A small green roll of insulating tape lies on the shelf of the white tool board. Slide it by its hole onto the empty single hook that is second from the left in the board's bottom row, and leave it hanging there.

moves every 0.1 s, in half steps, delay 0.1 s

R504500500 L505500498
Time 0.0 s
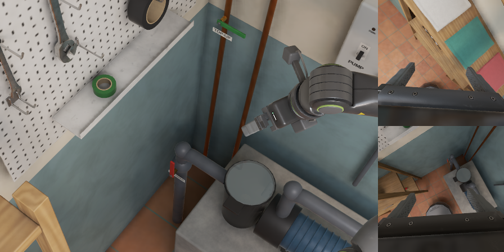C558 R555724395473591530585508552110e641690374 L396717191461591511482481597110e477697156

R502502505501498503500
R495506511502496505500
R483516525503494508500
R471524539506490510500 L504498500
R465524543509486513500e468600571
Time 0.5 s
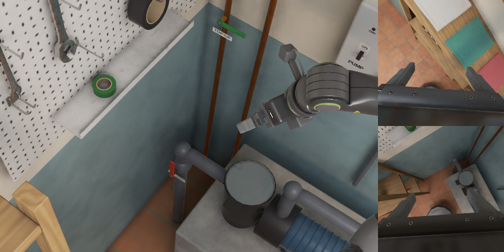C558 R551726399468589531583511555110e640696378 L396717191461591511482481597110e477697156

R466518536509488513500e452624585
R467518535508490511500
R465518534509490509500 L504498500
R451520535510488512500
R435524543512488515500
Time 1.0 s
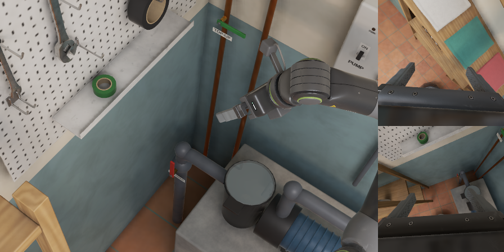C558 R540732410455583533574515565110e631718393 L396717191461591511482481597110e477697156

R424528551514488516500
R417528552515488514500
R415526549516488513500
R415526544515490510500
R414524541513492509500
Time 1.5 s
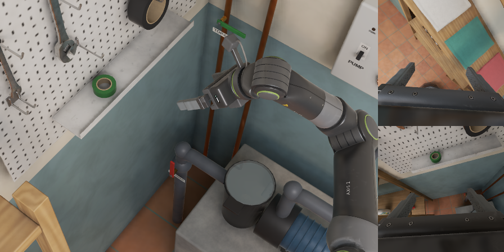C558 R517740424441572536564514576110e607747402 L395717191461591511482481597110e478697156

R415524540514494507500
R413526539514494507500
R411526538515494505500
R413526539516496504500
R414524537514498503500
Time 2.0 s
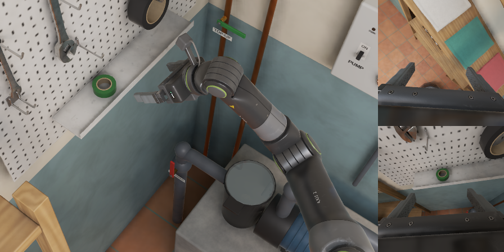C558 R492747435435564541558508581110e579764398 L395717191461591511482481597110e477697156

R421520532514498503500
R435514525513498505500
R459508519510498503500
R478504511
R493498505504500502500
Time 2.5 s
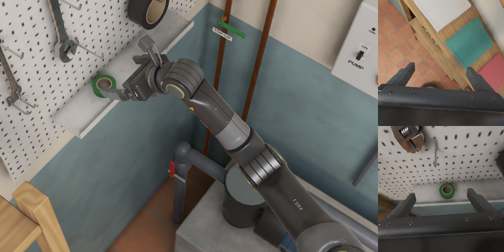C558 R474752442433558546556500583110e561769392 L395717191461592511482481597110e477697156

R503498504
hold
hold
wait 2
R506498501
hold
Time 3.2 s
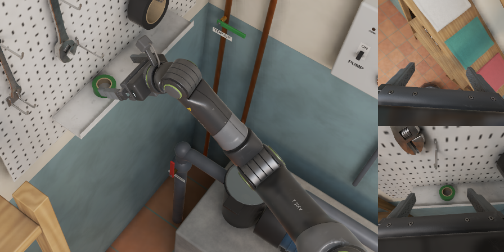C558 R473752442432557546556500583110e559769391 L395717191461591511482481597110e477697156

R506498501
hold
hold
R501508507499500502482
R495522515499502502500
R488540523
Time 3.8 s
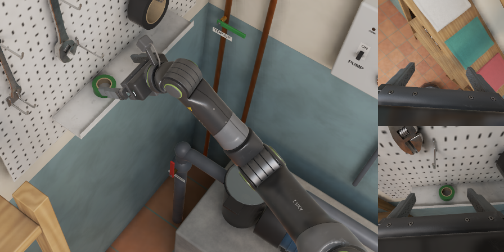C558 R473754444432557546557500582110e560769391 L395717191461591511482481597110e477697156

R482552531
R478560534500502500500
R476560533
R477556528
R478550525
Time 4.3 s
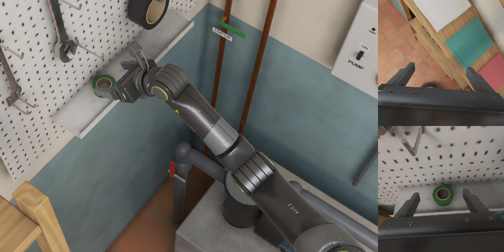C558 R466771453433558547558500582092e555772388 L395717191461591511482481597110e477697156

R485536517500502500500
R493522510
R500508504
hold
hold
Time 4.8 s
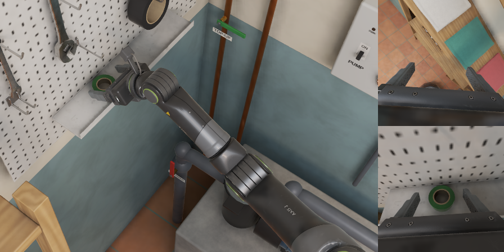C558 R463776455434558548558500581092e553772387 L395717191461591511482481597110e477697156

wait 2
R501506503
R498514504
R495520504502500501500
R495522506502500501460
R496520507499500502460
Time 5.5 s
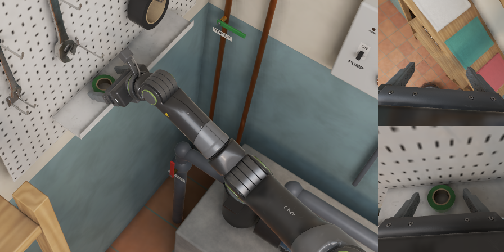C558 R461779456433557548558500581092e552772386 L395717191461591511482481597110e477697156

R498510504499500502460
R502504501
R504500500500500500461
hold
hold
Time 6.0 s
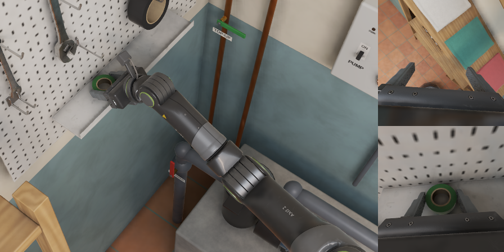C558 R460782457433557548558500581061e551772385 L395717191461591511482481597110e477697156

hold
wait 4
R504488500502500501500
R506476496503500504500
R517460489507498508500
R528450481511498514500
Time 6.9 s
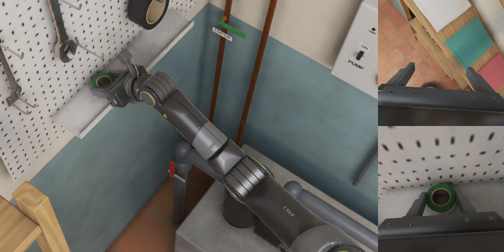C558 R461778456431554549558500582061e553774386 L395717191461592511482481597110e477697156

R535452475515498519500
R536460469516496522500
R535466466517496524500
R531468466519496525500
R527472469519496525500
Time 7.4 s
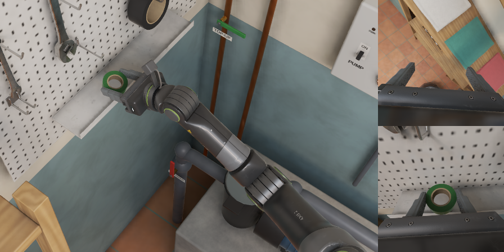C558 R469768448422533553556499583061e565783385 L396717191461591511482481597110e477697156

R521472472519494525500
R517474475520494526500
R514474478520496526500
R512474481519496525500
R510474485519496523500
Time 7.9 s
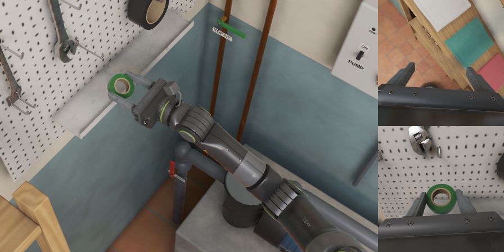C558 R474760441415501553553496585061e578793381 L395717191461591511482481597110e477697156

R507476490518496523500
R505480496515496519500
R503484499511498514500
R504490500504500509500
R505496498503500504500
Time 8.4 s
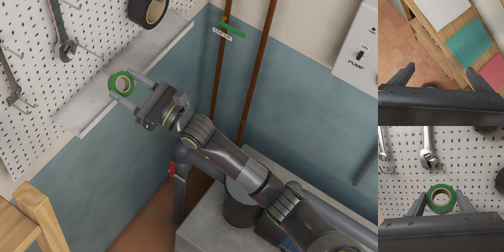C558 R474755440415482550551494586061e579795379 L395717191461591511482481597110e477697156

hold
hold
hold
R504484500502500505500
R504468500506500510500
R504446500511500514500
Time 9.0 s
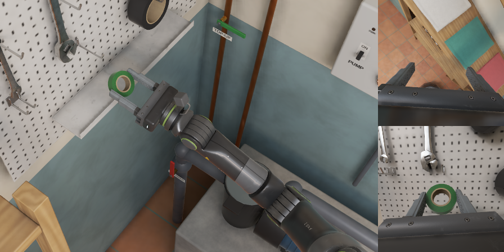C558 R474754439415480549551494585061e579795379 L395717191461591511482481597110e477697156

R504428500514498521500
R499424502517500524500
R495434506518502527500
R486458513511504522500
R480484517506504514500
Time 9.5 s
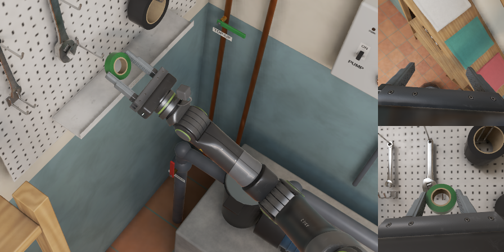C558 R473737440421458545553492585061e573791381 L395717191461591511482481597110e477697156

R478502516501506507500
R478510516496504503500
R483512516495504504500
R486514513497504510500
R485514512496502512500
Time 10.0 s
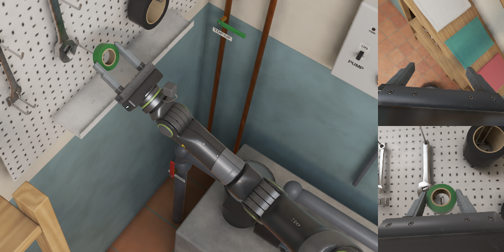C558 R466737446428451548557496582061e562789379 L395717191461591511482481597110e477697156

R484516514497502510500
R484514514497504510500
R486514513497504510500
R487512512497502510500
R493512510497502510500
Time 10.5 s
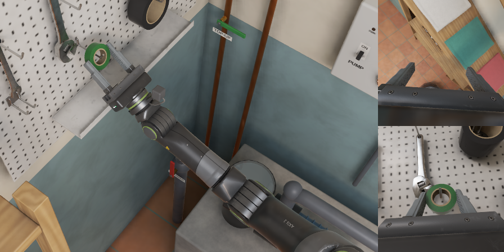C558 R461741449433445551559503581061e555786377 L395717191461591511482481597110e477697156

R497506505496502507500
R501504503498502504500
R504500502
hold
hold
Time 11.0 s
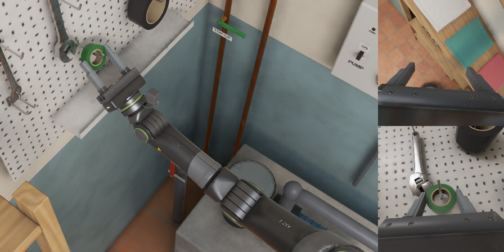C558 R459744451437443553560508580061e551785377 L395717191461591511482481597110e477697156

R504498500500500500521
hold
hold
hold
hold
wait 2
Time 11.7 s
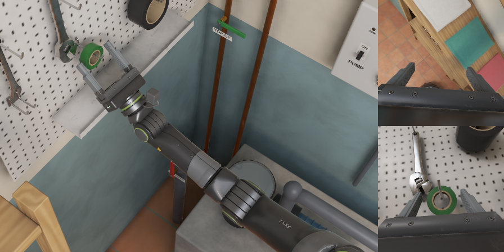C558 R459744451437443552560507580082e551785377 L395717191461591511482481597110e477697156

hold
R508500497
R513502493
R523506485500498500500
R538510474503496499500
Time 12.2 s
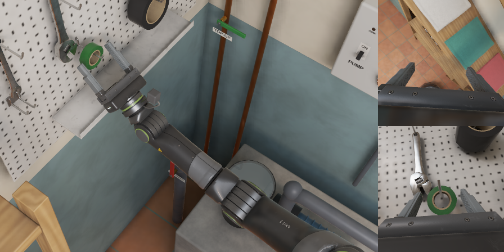C558 R459744450437443552560508580082e552786376 L395717191461591511482481597110e477697156

R551514466504494497528
R559516458502492496500
R561516455503492495500
R564514454505492494500
R563514456504490493500
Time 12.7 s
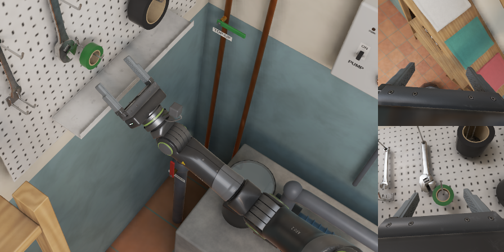C558 R474749439431444547555503584109e572799373 L395717191461591511482481597110e477697156

R557512459503492495500
R546508467502494496500
R531504478502496496500
R517500489
R508500497502498501500
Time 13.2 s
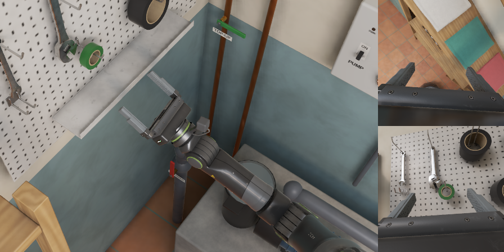C558 R485751431426447542550499587110e585802371 L396717191461591511482481597110e477697156

hold
R504498500
hold
hold
hold
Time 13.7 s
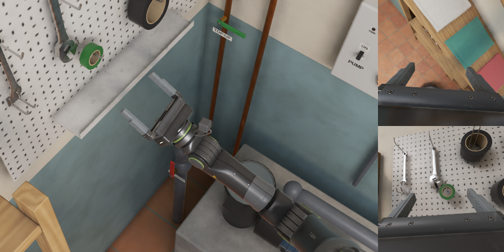C558 R485752430426446541549499587110e586802371 L395717191461591511482481597110e477697156

hold
hold
hold
hold
hold
